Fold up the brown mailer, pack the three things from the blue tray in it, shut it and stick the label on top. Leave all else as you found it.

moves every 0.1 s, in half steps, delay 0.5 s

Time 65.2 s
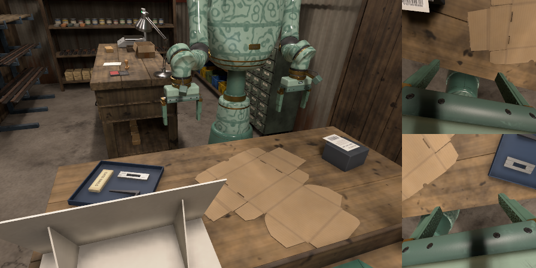C529 R485599451499600501407500464110e499554520 L592601485500600501406501465110e604551556

hold
Le518498496
L500498500e544496491
L500498500e562490487
R501498502 Le567484483
Le567478478
L498498501e566472476
Le562466472
Le557460472
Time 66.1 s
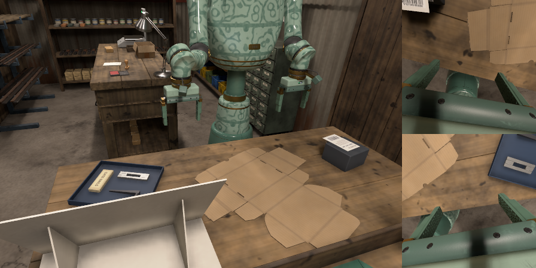C529 R485600450499600501407500464110e499554520 L592600485500600501406501465110e608551555

L498500501e552456470
L498500501501502502460e547452468
L512476497498498501460e547454474
L533438490495490498460
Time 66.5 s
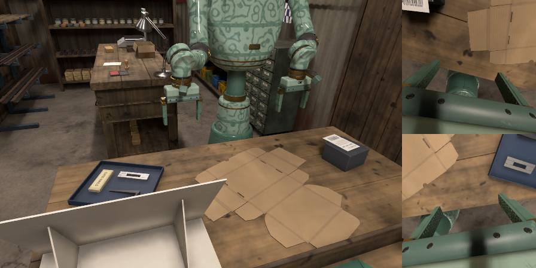C529 R485599451499600501407500464110e499554521 L592600485501600501406501465110e622546550

L543412487492486497460
L546406486491486495460
L546406486491486495468
L548406485491484495500
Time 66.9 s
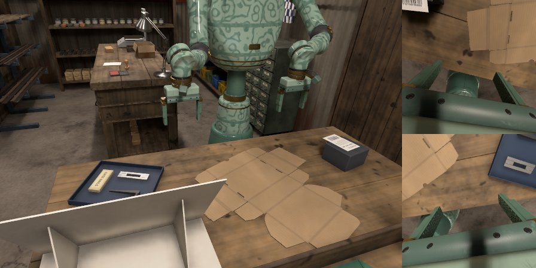C529 R485599451499600501407500464110e499554521 L593600485501600501406501465086e633537544

L548408485491484495500
L548408485494486496500
L546406486494486496500
L546406486491484495500
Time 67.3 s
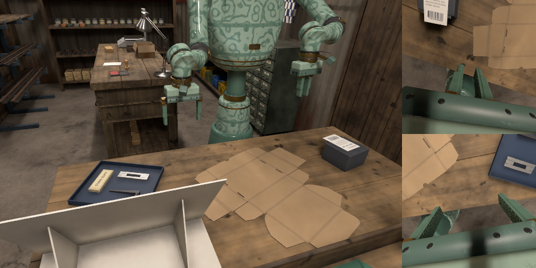C529 R485599451499600501407500464110e499554521 L602583482504600495410501456007e643529542

L546408486491484495500
L546408486493486494500
L534432489494490496500e516458497
L515468495e504486498
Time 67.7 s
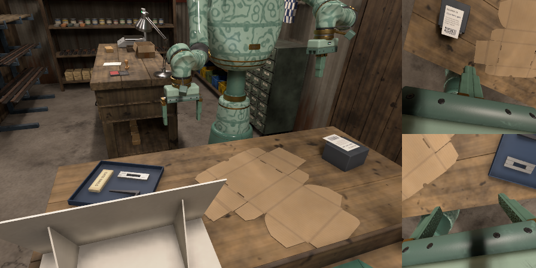C529 R485599451499600501407500464110e499554521 L612563479507599489416501446000e652518540

hold
hold
hold
hold
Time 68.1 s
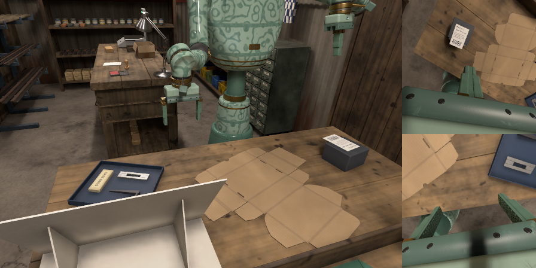C529 R485599451499600501407500464110e499554521 L622543475513598484422500437000e659505539

R501498497499498503500
R500498491496494506500
R500496487493488510500
R502494479491484513500e501502502
R503492472488480517500e501502502
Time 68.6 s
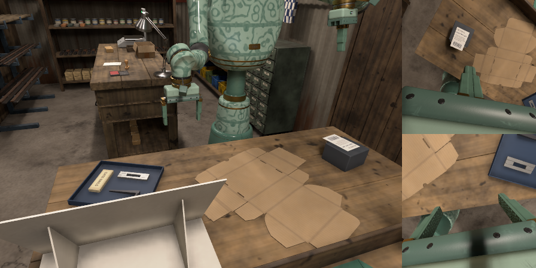C529 R485599451499600501407500464110e499554521 L622541475513598484423500436000e660503539

R507490466485476520500e503500503
R512486459481472522500e508500503
R519480450479466525500e508500503
R529474443475462527500e510500502
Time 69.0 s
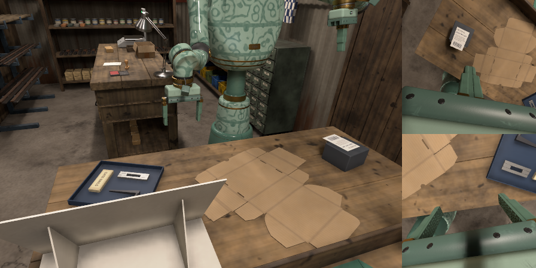C529 R486599449495600498408495460110e500554520 L622541475513598484423499436000e660503539

R539466436469458529500e511500504
R554458431466454531500e511502506
R572448427461450531500e511502506
R593438429458448528500e511502506
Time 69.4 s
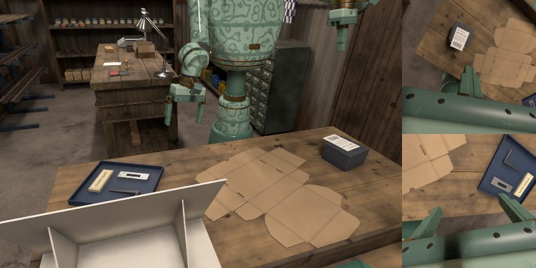C529 R487597442483597486419478446110e501554521 L622541475513598484423500436000e660503539

R615428434453444528500e512502508
R639418443451438527500
R660406455446434527500
R675394473443434524500
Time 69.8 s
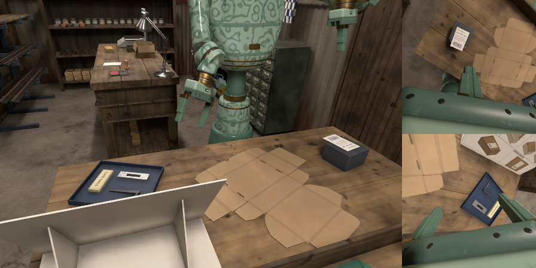C529 R495590428471587459446450432110e503554521 L622541475513598484423500436000e660503539

R679384493438432524500
R672370507432432529500e508498498
R652358516424438537500e508494490
R626346520418446546500e503490477
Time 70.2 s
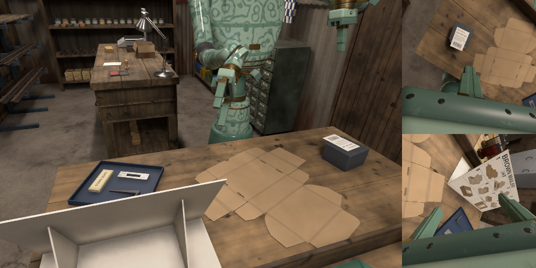C529 R519576413480562424487421439110e506554522 L622541475513598484423500436000e660503539

R600344522411456556500e498486466
R584350530404464564500e494482459
R577368544399468568500
R576390560399472568500
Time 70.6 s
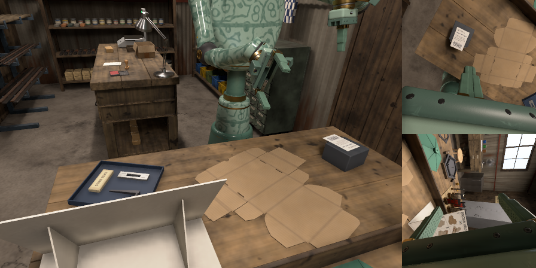C529 R556551410515522403526405483110e509554522 L622541475513598484423500436000e660503539

R575418573398472566500
R577446581399472568500
R577478588401470567500e495466452
R573508592404466568500e497462451
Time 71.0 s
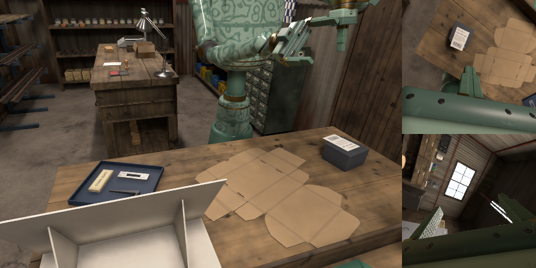C529 R579520415548476416556434550110e509551516 L622541475513598484423499436000e660503539

R562536588406462569500e497458451
R548562577409462570500e496454449
R525578559413462570500e495450450
R500590538420462570500e494450452
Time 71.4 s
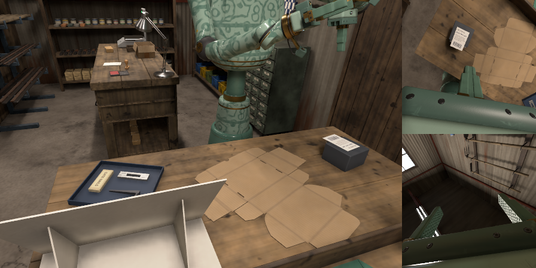C529 R596502429580460455554516582110e507546506 L622541475513598484423499436000e660503539

R476592515425464567500e495450456
R455588494431466567500e495450460
R439580477437468564500e495450465
R427568465442470562500e495454469
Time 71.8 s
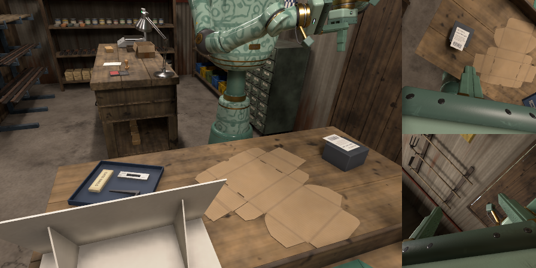C529 R610509447600491499508584554110e507537496 L622541475513598484423499436000e660503539

R421554457450472560500e496456473
R418540452456476558500e495460476
R417528448462480552500e495464480
R420516451467482548500e494466483
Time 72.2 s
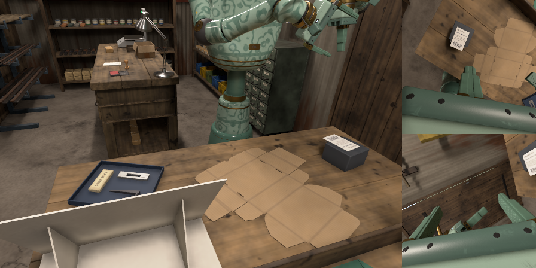C529 R608526452591538514461592505110e505527488 L622541475513598484423499436000e660503539

R424506453472484544500e496470486
R431498459477486537500e497474488
R442494465481490531500e496478491
R454494471486494526500e497482493
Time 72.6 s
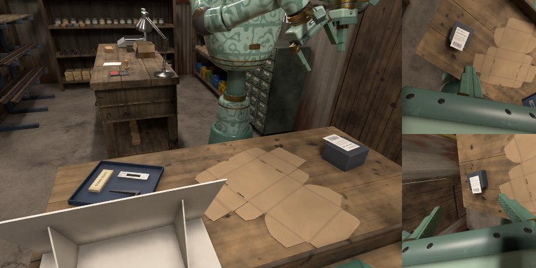C529 R590541443557582505427554458110e504519482 L622541475513598484423499436000e660503539

R464494479489496520500e499488494
R476494487493496514500
R489496494
R496498500
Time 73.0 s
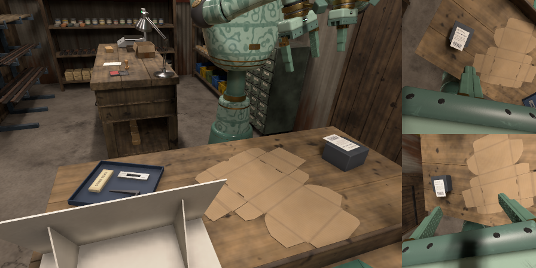C529 R573543432529595492422518440110e503512479 L622541475513598484423499436000e660503539

hold
hold
hold
hold
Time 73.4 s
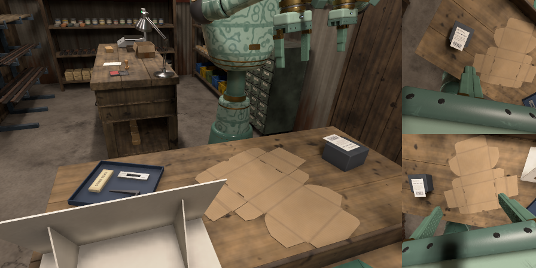C529 R566542428515598485423502437110e502509478 L622542475513598484423499436000e660503539

hold
R501498502
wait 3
B499496500
B498489500
B496480500
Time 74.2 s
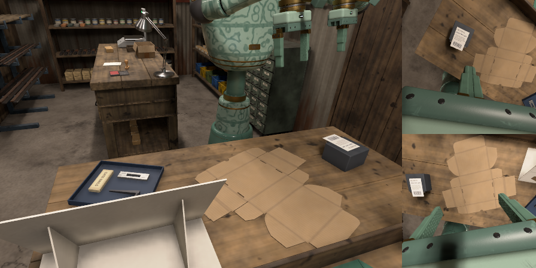C529 R565542427514598484423500436110e502509477 L622541475513598484423499436000e660503539

B494472500
B493464499
B492459499
B491455500
B491453500
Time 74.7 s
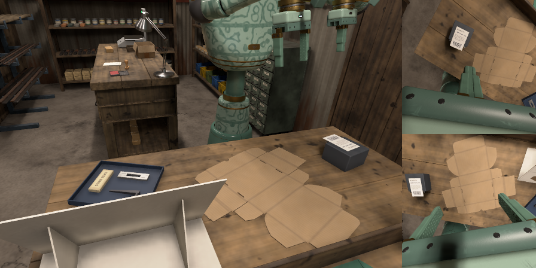C529 R564541427513598484423500436110e500509477 L621542475512598484423499436000e658503538

B491453499
B491455499
B492458500
B493464500
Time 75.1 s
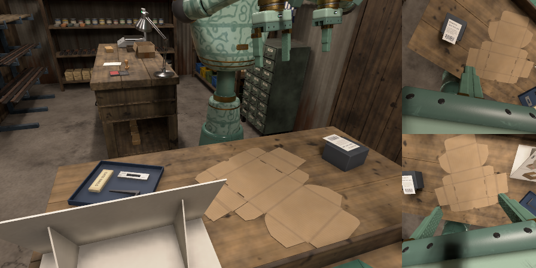C529 R548541424513598484423500436110e485509475 L606541472513598484423499437000e643503536

B494471499
B496479499
B498488500
hold
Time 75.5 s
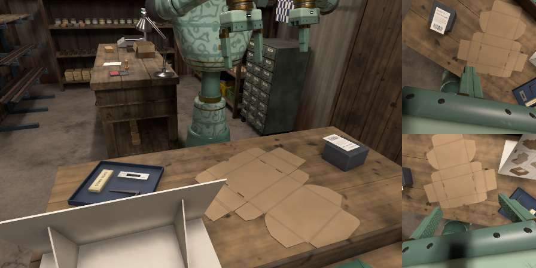C529 R528542421514598484423501436110e465509472 L585541469513598484423500437000e623503532

hold
hold
hold
hold
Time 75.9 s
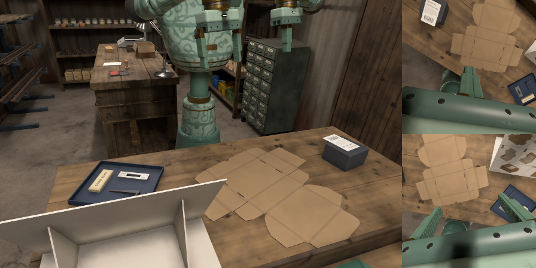C529 R514541419514598484423501436110e452509469 L572541466513598484423500437000e610503530

hold
L501500502
hold
hold
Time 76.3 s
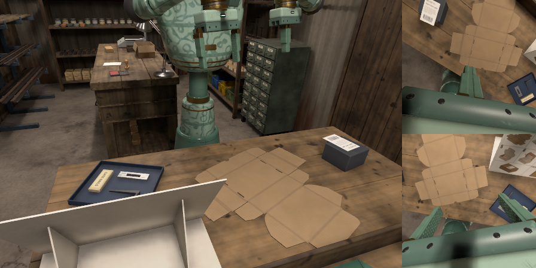C529 R514542419513598484423500436110e451509469 L572542466513598484423499437000e609503530

hold
R498500501 L498500501
R500506500e497504499 L500506500e504494500
R501516502e497512497 L501516502e508494498
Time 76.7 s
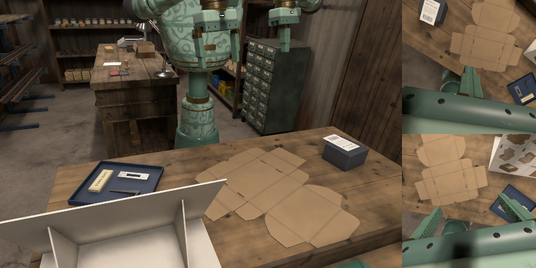C529 R514542419513598484423500436110e451509469 L571541466513598484423500437000e609503530

R501524502e496520495 L501524502e510500498
R500532500e496528495 L498532501e508510498
R498540501e496534495 L498540501e508518498
R498546501e494540496 L500546500e506524499
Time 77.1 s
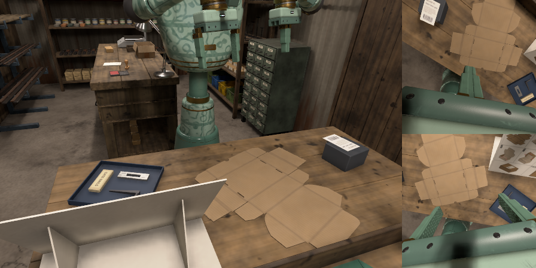C529 R514542419513598484423500436110e451509469 L571542466513598484423499437000e609503530

R500548500e496540495 L500548500e505528498
R500542500e496540495 L500542500e505528498
R500540500e496540495 L501540502e505530498
R499540503e496540495 L499540503e505532498
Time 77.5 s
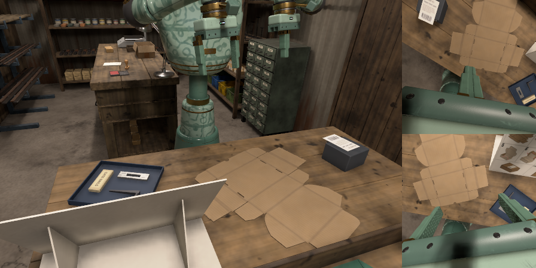C529 R514547419513598484423500436110e450513469 L572547466513598484423500437000e611504530

R499538503e498538495 L499540503e505532496
R500536500e497536493 L500536500e505530496
R500540500e497538493 L500538500e505530496
R500544500e497540493 L500544500e505534496
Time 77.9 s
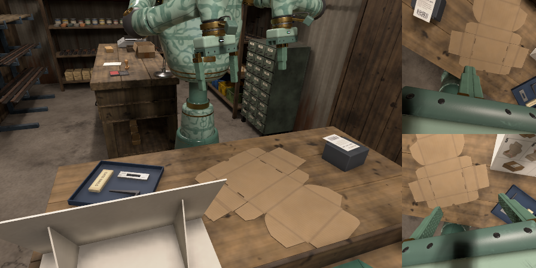C529 R514557419513598484423500436110e449522468 L572557466513598484423500437000e612510529

R500540500e497540493 L500540500e505534496
R499538503e497540493 L498538501e505532496
R499538503e497538493 L499538503e505532496
R501538502e497536493 L499538503e505532496
